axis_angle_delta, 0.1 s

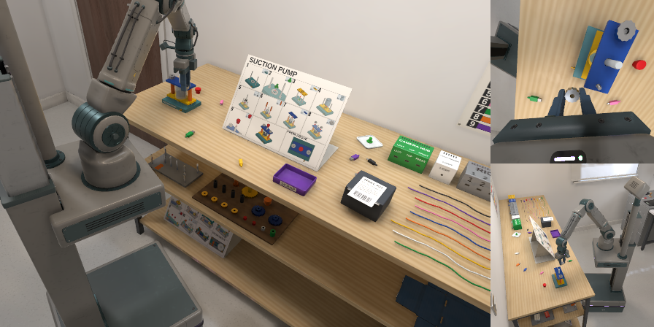R 467 302 128, -1 0 -100, 77 64 -1, 27. Base. Camera -116 -840 751, 49 61 -62, 81 -58 7

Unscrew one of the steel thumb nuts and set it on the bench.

position: -0.8 -0.8 -1.0; rotation: -0.02 -0.03 -1.00 13.5; gripper: 0.0
base: 0.0 0.0 0.0
